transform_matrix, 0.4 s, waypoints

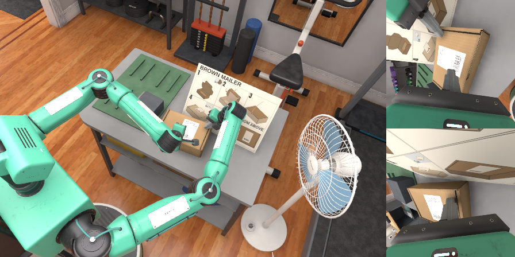R 759 -130 85, -19 48 -86, 32 -80 -51, 0. L 627 -87 119, 64 26 -73, -67 -27 -69, 0. Base. Camera 107 -532 1192, 45 33 -83, 68 -73 7
right matrix: 0.929 0.321 -0.187 0.759 0.371 -0.795 0.479 -0.130 0.005 -0.515 -0.857 0.085; gripper: 0.000
left matrix: 0.377 -0.674 0.635 0.627 -0.926 -0.275 0.258 -0.087 0.001 -0.686 -0.728 0.119; gripper: 0.000
base: 0.000 0.000 0.000

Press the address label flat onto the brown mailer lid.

right matrix: 0.929 0.319 -0.186 0.760 0.369 -0.799 0.475 -0.132 0.003 -0.510 -0.860 0.106
left matrix: 0.377 -0.698 0.609 0.618 -0.926 -0.280 0.253 -0.071 -0.006 -0.659 -0.752 0.131; gripper: 0.015
